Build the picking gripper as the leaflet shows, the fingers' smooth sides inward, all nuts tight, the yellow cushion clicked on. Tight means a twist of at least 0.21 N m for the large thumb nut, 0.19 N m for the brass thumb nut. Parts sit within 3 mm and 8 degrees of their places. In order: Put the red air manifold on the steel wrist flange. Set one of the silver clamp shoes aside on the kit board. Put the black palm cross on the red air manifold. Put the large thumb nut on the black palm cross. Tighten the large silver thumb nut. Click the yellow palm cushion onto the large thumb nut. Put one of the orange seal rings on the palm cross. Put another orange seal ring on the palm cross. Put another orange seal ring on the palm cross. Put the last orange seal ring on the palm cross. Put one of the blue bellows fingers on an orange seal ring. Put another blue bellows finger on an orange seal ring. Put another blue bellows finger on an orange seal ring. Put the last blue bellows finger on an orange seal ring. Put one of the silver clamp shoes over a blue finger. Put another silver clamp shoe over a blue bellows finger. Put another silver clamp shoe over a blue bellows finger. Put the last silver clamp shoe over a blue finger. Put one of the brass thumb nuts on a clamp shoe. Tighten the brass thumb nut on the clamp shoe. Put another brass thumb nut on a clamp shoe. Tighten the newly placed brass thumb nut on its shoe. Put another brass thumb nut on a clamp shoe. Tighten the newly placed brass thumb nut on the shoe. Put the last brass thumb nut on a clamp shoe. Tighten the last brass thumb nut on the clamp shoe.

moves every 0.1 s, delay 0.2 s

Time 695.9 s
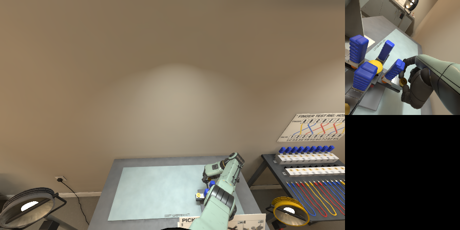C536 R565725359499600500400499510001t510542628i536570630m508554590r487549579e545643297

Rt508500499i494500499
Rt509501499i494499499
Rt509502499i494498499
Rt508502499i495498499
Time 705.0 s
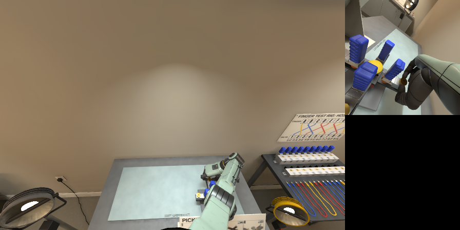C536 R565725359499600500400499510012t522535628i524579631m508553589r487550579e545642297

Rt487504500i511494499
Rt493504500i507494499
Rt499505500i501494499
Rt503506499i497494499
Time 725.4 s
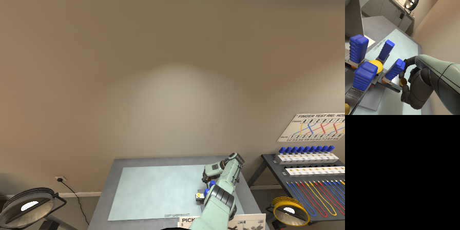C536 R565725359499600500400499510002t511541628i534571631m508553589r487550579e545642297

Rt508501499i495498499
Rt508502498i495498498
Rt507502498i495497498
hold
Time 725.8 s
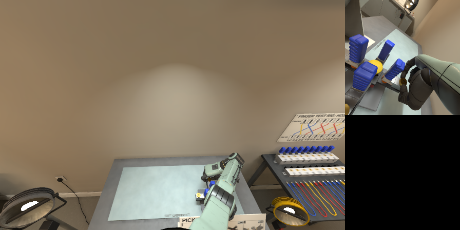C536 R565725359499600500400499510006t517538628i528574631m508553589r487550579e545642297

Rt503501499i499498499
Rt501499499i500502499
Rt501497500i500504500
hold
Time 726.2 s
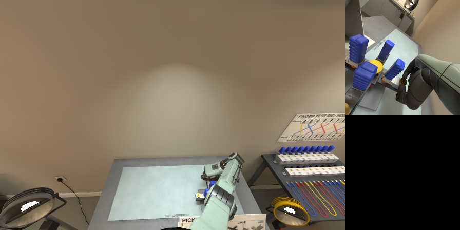C536 R565725359499600500400499510008t522537628i524576631m508553589r487550579e545642297

Rt500498500
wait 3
Rt500499501i500501500
Rt500498501m500499501r500499501
hold
Rt500498500i499501499
R500501500
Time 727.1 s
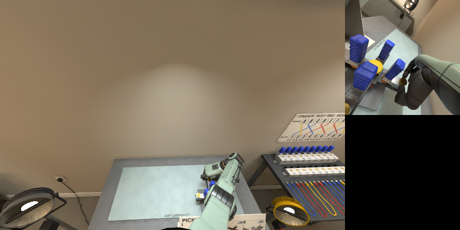C536 R565725359499600500400499510015t522533628i524580631m508553590r487549579e545642297

Rt500499500
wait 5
Rt500503500i500497500
Rt500505500i501495500
hold
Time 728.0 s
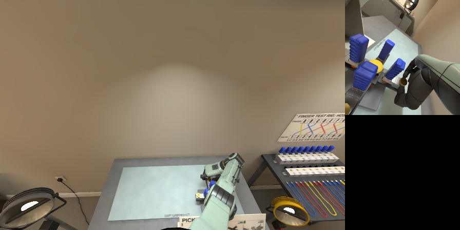C536 R565726359499600500400499510017t522531628i523581630m508553590r487549580e545642297

Rt500503500i501495500
Ri500501500
Rt500501500
Rt500498499i500498499m500500499
Rt500500499i500495499m500500497r500500498
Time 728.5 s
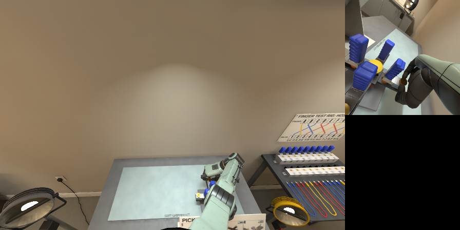C536 R565726359500600500400500510010t522536629i524577631m508553590r487549580e545642297

Rt501503498i501493498m500499496r500500496
Rm500500496
Rt500504499i501494498m500500496r500500496
Ri501494498m500500496r500500497
Rt500504499m500500496r500500497
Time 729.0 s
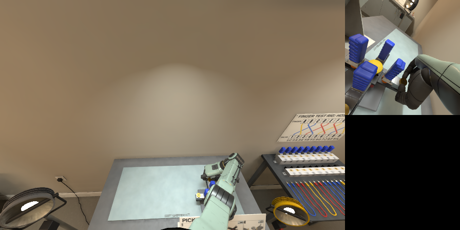C536 R565726359500600500400500510008t523536627i524575630m508552586r487549576e545642297

Rm500500496r500501497
Rm500500496r500501497
Rm500500496r500501497
hold
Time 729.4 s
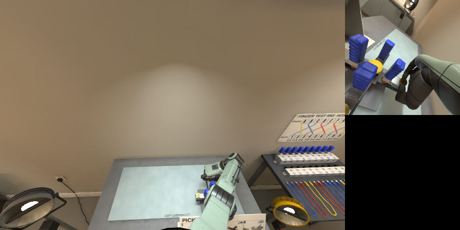C536 R565726359500600500400500510007t523537628i524575630m508552581r487549572e545642297

Rm500501498r500501497
hold
hold
Ri501497499m500499502r500499502
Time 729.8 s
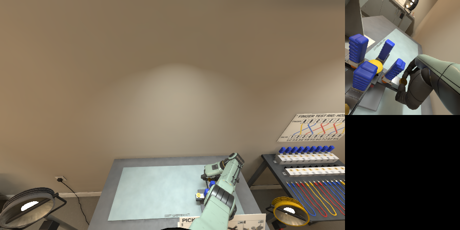C536 R565726359500600500400500510008t523537628i524575630m508553577r486550569e545642297

Rt500498500i500504500m500499503r500499503
Rt499497500i501505500m500499504r500499504
Rt495498500i505503500m500500503r500500503
Rt489500500i510499500m500500503r500500503
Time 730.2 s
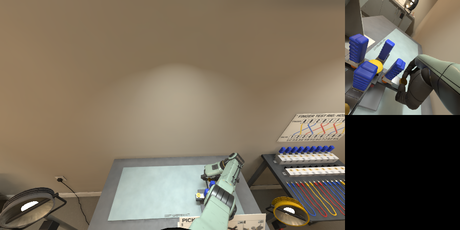C536 R565726359500600500400500510009t523536628i524577631m508552579r487550570e545642297

Rt487503500i512495500
Rt490504500i509494500m500500502r500500502
Rt497506500i503493499
Rt503508499i497492498m500500501
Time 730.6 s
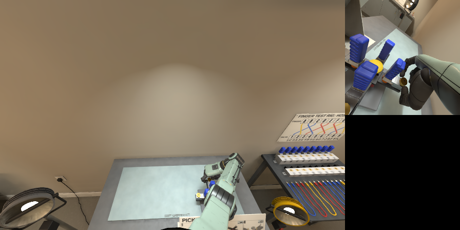C536 R565726359499600500400499510008t510537628i536576631m508552582r487550573e545642297

Rt506509498i494491497m500500501r500500501
Rt506506499i495494498
Rt506504499i496495498m500500501
Rt507504498i496496497r500499501
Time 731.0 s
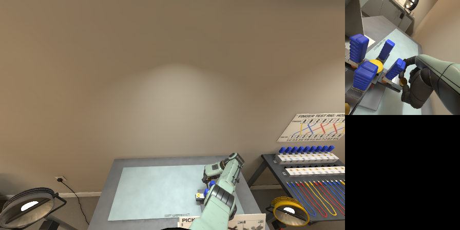C536 R565726359499600500400499510000t510543628i535570630m508552584r486550575e545642297

Rt507504497i495496497
Rt508504497i495496497
Rt509504497i495495497
Rt509505497i495495497m500500501
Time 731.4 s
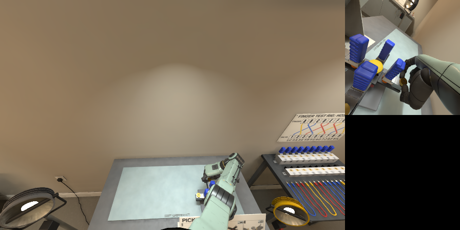C536 R565726359499600500400499510003t513540628i532572631m508552584r487549576e545642297

Rt508506497i495494497
Rt507506497i497494497
Rt502499500i498501500
Rt501498500i500504500
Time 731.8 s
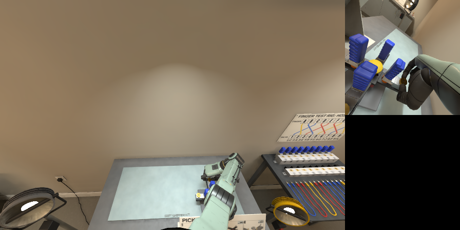C536 R565726359499600500400499510006t521538628i525575631m508552585r487549576e545642297

Rt500497500i500504500
Rt497498499i503502499
Rt492500500i509499500
Rt487502500i512496500
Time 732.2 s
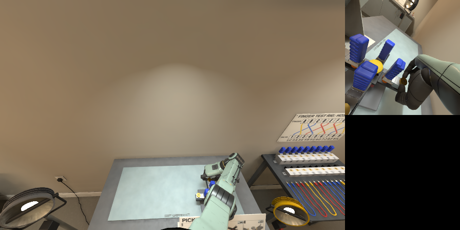C536 R565726359499600500400499510011t522535628i524579631m508552585r487549576e545642297

Rt488504500i511495500
Rt494505499i505494499
Rt501507499i499493499
Rt506509499i495492498
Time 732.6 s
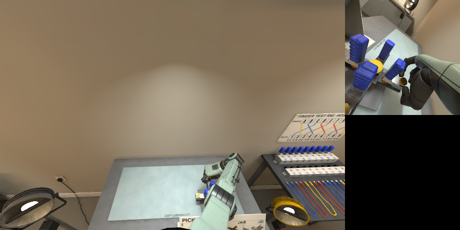C536 R565726359499600500400499510007t508538628i538575630m508552585r487549576e545642297

Rt507507499i495493498
Rt506505499i496495498
Rt506504498
Rt507504498i496496497
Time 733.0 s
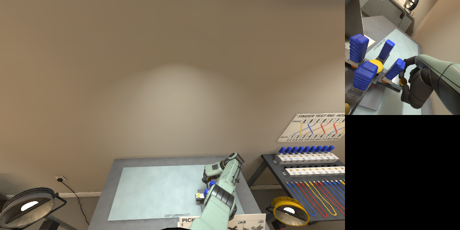C536 R565725359499600500400499510000t511542628i535570630m508552585r487549576e545642297

Rt508504498i495496497
Rt509504498i494496497
Rt509504497i494495497
Rt509505497i495495497
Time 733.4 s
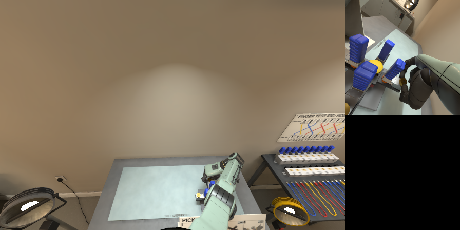C536 R565725359499600500400499510003t514540628i532573631m508552585r487549576e545642297

Ri496494497
Rt503499500i497500500
Rt502498500i499502500
Rt501497499i500504499
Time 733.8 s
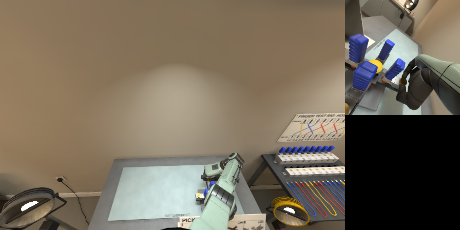C536 R565726359499600500400499510007t521538628i524575631m508552585r487549576e545642297

Rt499498499i502503499
Rt494499500i507501500
Rt489502500i511498500
Rt487504500i512495500
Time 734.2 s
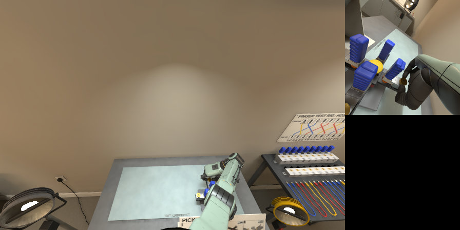C536 R565726359499600500400499510012t521535628i525579630m508552585r487549576e545642297

Rt491505500i507494500
Rt498506499i501493499
Rt504508499i496492498
Rt506509498i495492497
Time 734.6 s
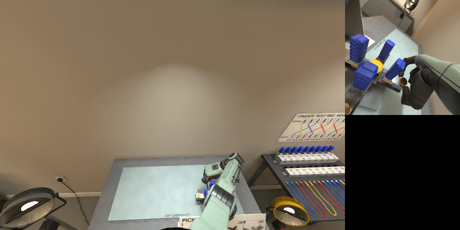C536 R565726359499600500400499510005t508539628i538574630m508552585r487549576e545642297

Rt506505499i496494498
Rt506504499i496495498
Rt507504498i496496497
Rt508503498i495496497
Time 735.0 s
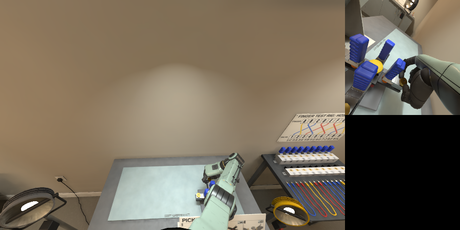C536 R565725359499600500400499510000t511543628i535570630m508552585r487549576e545642297

Rt508504497i494496497
Rt509504497i494496497
Rt509505497i495495497
Rt508506497i496494497
